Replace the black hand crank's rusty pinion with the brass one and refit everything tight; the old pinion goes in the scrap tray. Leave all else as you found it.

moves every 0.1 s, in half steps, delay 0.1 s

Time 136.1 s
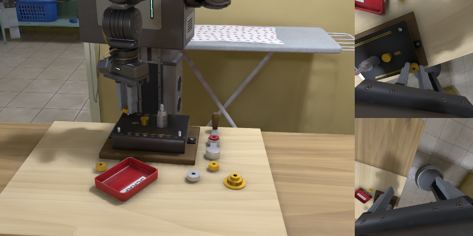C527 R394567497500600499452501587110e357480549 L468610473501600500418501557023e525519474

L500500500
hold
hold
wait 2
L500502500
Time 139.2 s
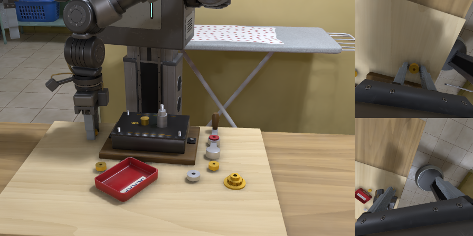C527 R394567497500600499452501587110e357480549 L445626470500600500504500600033e499525476

hold
hold
hold
L500488500
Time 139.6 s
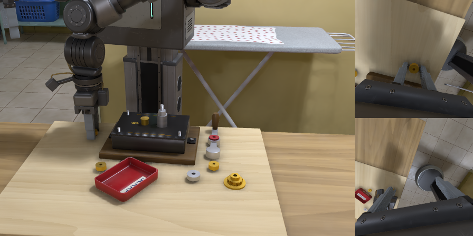C527 R394567497500600499452501587110e357479549 L445626470500600500504500600033e499525476

L500474500
L500452500
L504438501
L517434496e524448512
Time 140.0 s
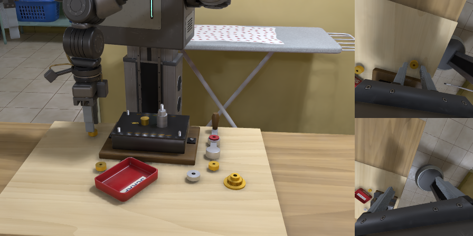C527 R394567497500600499452501587110e357479549 L445618470500600499504501600033e500522477

L535438490500500500497
L562448482502502500500
L582458476502504500500
L593472472500506498500
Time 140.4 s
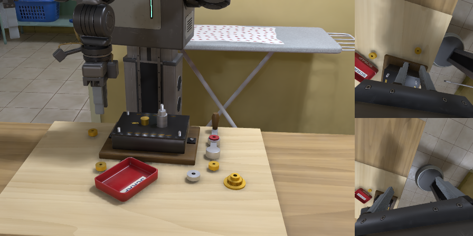C527 R394567497501600499452501587110e357480549 L455606468500600500505500600030e509512478

L595482471500508498500e582478503
L586492475500508500500
L573500478500506500500
L551510485500504498500
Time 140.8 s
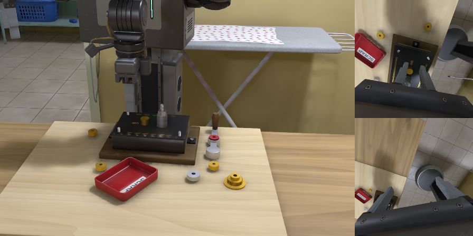C527 R394567497500600499452501587110e357480549 L474603462500600500510500599030e527508478

L527514492
L509510496
hold
hold
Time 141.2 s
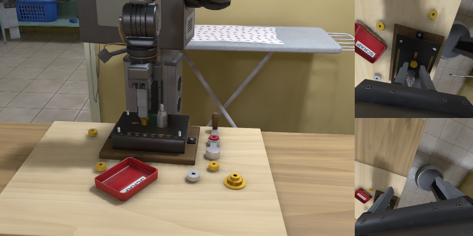C527 R394567497500600499452501587110e357480549 L480605460500600500512500599030e533509478

hold
L500514500
L500526500
L500532500500502500500
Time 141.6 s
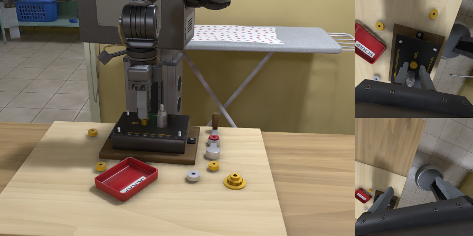C527 R394567497500600499452501587110e357480549 L480607460501600500511500599030e533510478

L500528500
L500518500
hold
hold
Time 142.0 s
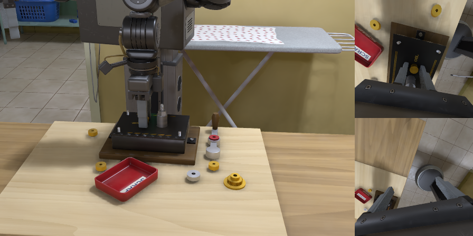C527 R394567497500600499452501587110e357480549 L480612460501600500512500599030e532514476

L500498502500500500470
hold
L500500500
hold
hold
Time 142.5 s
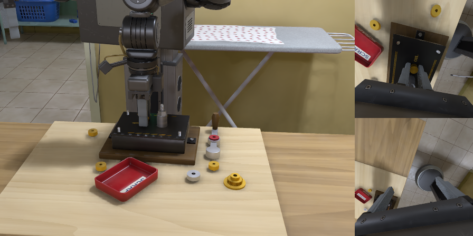C527 R394567497500600499452501587110e357480549 L480611460501600500512500599020e532514476

hold
L500488500
L500472500
L500444500e506458518
L502420500e508444527
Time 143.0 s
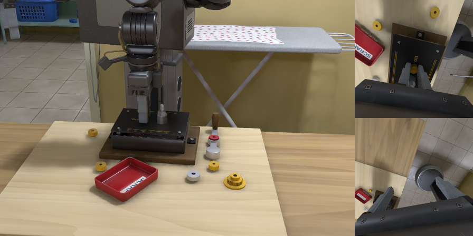C527 R394567497500600499452501587110e357480549 L480608460500600500512500599019e533512476

L500410502e507444530
L496416501e504452528
L481438494500504500500e485466519
L462464485500514500500e461480509
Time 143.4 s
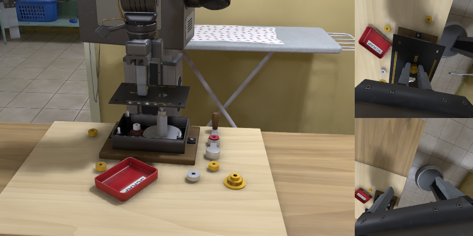C527 R394567497500600499452501587110e357480549 L479590460500600500513500599019e534501482

L436488475500540500500e429492504
L415500468500568500500e404500504
L403510465500590500500e391506509
L401514465498606500500
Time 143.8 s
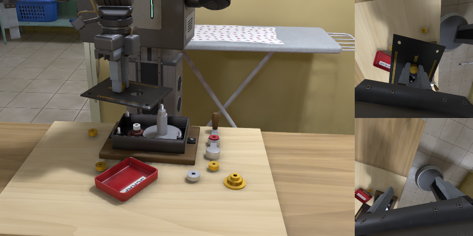C527 R394567497500600499452501587110e357479549 L464588454500600501548499588019e520499484

L403518465498610501500e391528511
L403522465498610501500e394548506
L410528465498598501500e396566505
L417536468500580500500e400572514
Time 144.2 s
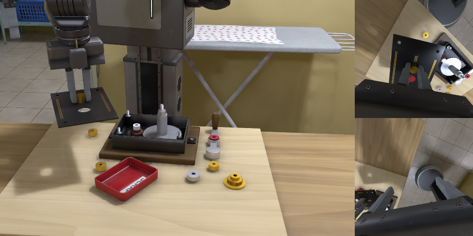C527 R394567497500600499452501587110e357479549 L443592447500600500596500526019e496505486

L443542479500550500500e430560510
L468550488498524501500e464552498
L491570496e490558483
L500588500e499568477
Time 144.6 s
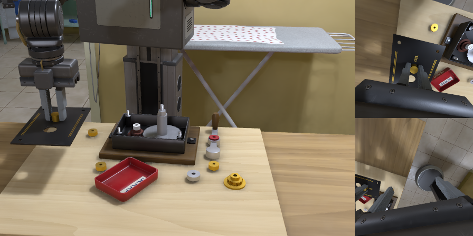C527 R393567497501600499452501587110e357479548 L432602443500600500600500494019e480518487

L502590499500500500500e501568480
L500582500
L500558500
L501534502
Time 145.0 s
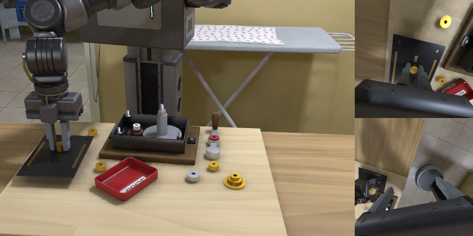C527 R394567497500600499452501587110e357480549 L433621442500600500600500494019e479532483

L502516500
L502508500
hold
L500502502500500500510
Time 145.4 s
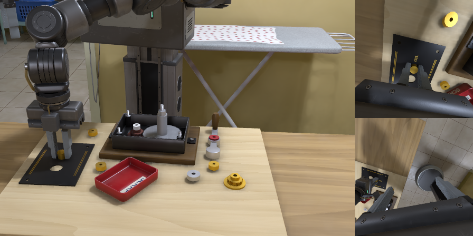C527 R394567497500600499452501587110e357480549 L433624442500600500600500494019e479536483

hold
hold
hold
hold
hold
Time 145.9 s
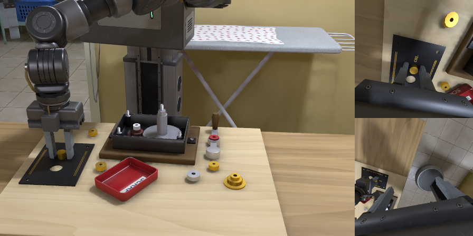C527 R394567497500600499452501587110e357480549 L433625443500600500600500494029e479536483

L500486500
L500472500
L500450500
L503436503500498500500
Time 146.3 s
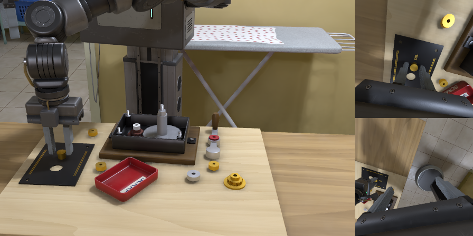C527 R394567497500600499452501587110e357480549 L433621443500600500600500494029e479534483

L517436508500492500500
L532450514500482500497
L547466517502458500500
L556476523502430500500
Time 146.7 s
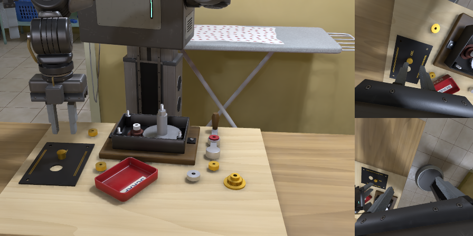C527 R394567497501600499452501587110e357480549 L436609444500600499600500501029e485525482

L558482524500408500500e577476477
L560486526500396500500e573470484
L559488528502390500500e571474488
L561492529502390500500e568482489
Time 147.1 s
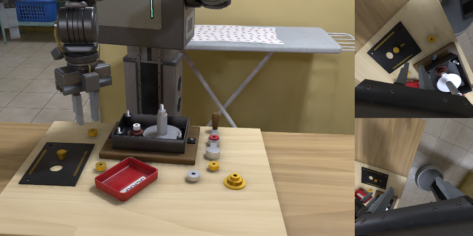C527 R394567497500600499451501587110e357479549 L450605450500600499574501567026e502519477

L562496527502390499500e565484493
L562500525502388499500e565492493
L562500527500392500500e565498493
L560504526500402500500e562492498
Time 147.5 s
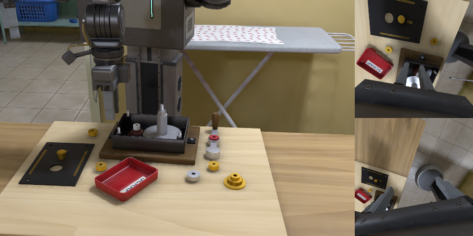C527 R394567497500600499452501587110e357479549 L463604456500600500501500600026e517516475

L556512525502422500500e556498499
L548520522502448500500
L530526513500474498500
L511524505500492498500
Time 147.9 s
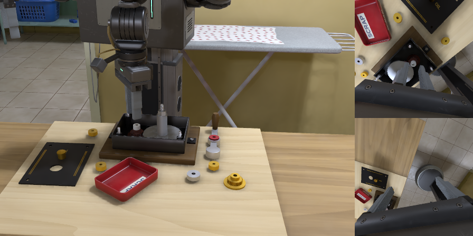C527 R394567497500600499452501587110e357480549 L473607460500600500455500589026e529516475

L500516502
hold
hold
hold
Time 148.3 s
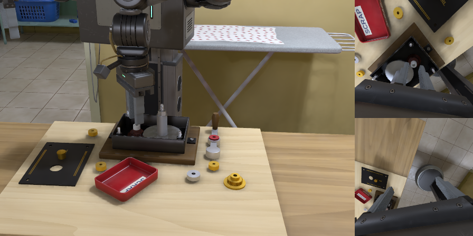C527 R394567497500600499452501587110e357480549 L474610461501600500452500588026e530519474

L500508498
L500518498
L498522500
L498520500500498500500
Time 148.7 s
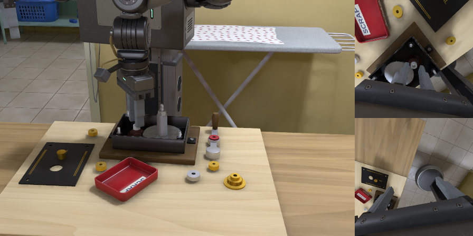C527 R394567497500600499452501587110e357480549 L475613461501600500452500588026e530520473

hold
hold
L500500500
L500500502500500500474
hold
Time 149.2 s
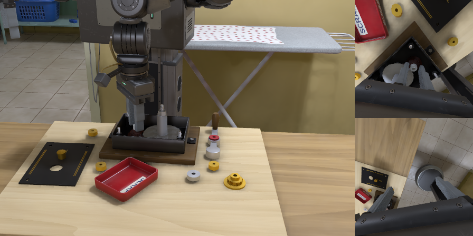C527 R394567497500600499452501587110e357480549 L474615461501600500451500587026e529522473

L500500500
hold
hold
hold
hold
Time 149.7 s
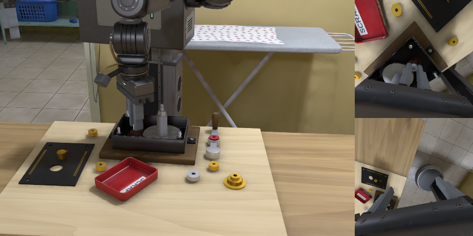C527 R394567497500600499452501587110e357480549 L474615461501600500451500587016e529522473

hold
L500496500500550500500
L500494500500600500500e496478507
L500492500500620502500
L500492500500620502500e494472509
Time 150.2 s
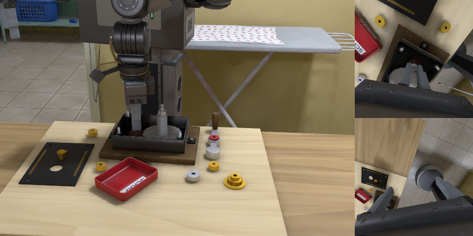C527 R394567497500600499452501587110e357480549 L474615461501600500496500600016e529520473

L500490500500620500500
L500490502498622500500
L500490502498622500500
L500490502500620500500e491472512
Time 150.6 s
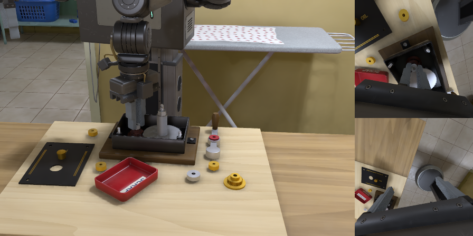C527 R394567497500600499452501587110e357479548 L474614461500600500576500566016e527516475

L500490500500622500500
L500488500500620502500e501490504
L500488500500620502500e503492503
L500488500500622502500e503494503
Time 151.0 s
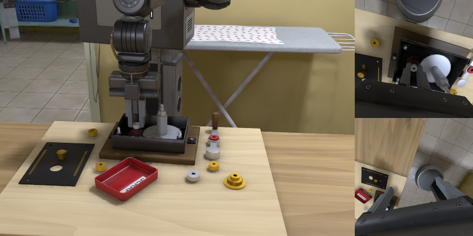C527 R394567497500600499452501587110e357479549 L474614461500600500598500482016e526512476

L500488502498620500500e501494502
L500488502498622500500e501494502
L500490502500622500500e504496501
L500490500500620500500
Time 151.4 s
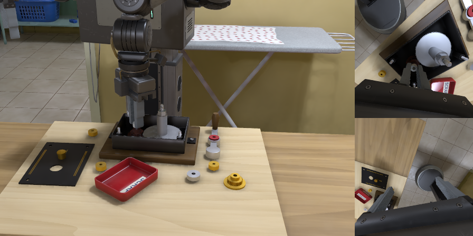C527 R394567497500600499452501587110e357479549 L474613461500600500547500412016e526512476

L500490500500620500500e501494502
L500490502500620500500e503496503
L501496502502620500500e499494504
L502500500500612500500e500502500
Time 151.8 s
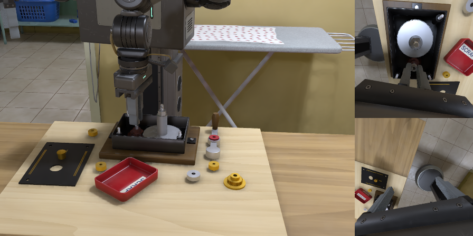C527 R394567497500600499452501587110e357479549 L474611461500600500461500408016e526511477

L500500500500572500500
L502500500500526500500
hold
hold
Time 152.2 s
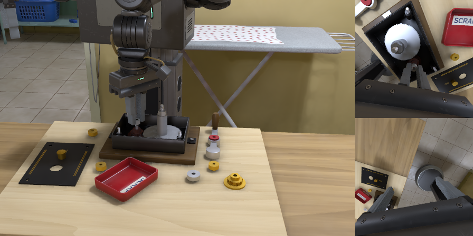C527 R394567497500600499452501587110e357480549 L475611461500600500426500433016e526511477

L503490495
L508480483
L520478457500494500500
L532482432500484500500
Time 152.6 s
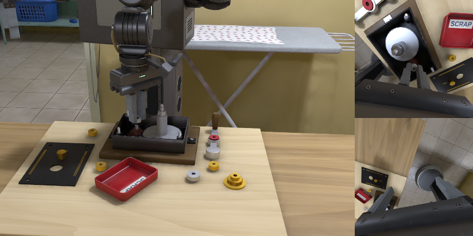C527 R394567497500600499452501587110e357480549 L476608458500600500426500433016e527509478

L541494411500476500500e517528488
L546506402500470500500e512540482
L546516400500466500500
L546522400498464500500e488548481
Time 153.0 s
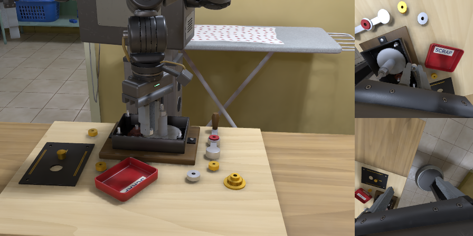C527 R394567497500600499452501587110e357480549 L485608439499600501440500420016e531514476

L545532404498464500500e478562479
L542542409499464498500e465566482
L537552422499470498500
L529558439498476500500
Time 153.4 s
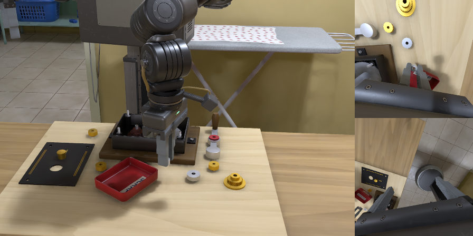C527 R394567497500600499452501587110e357480549 L494615419500600501463501407016e526526472

L514550464498484500500
L506536485
L500520498
L500510502
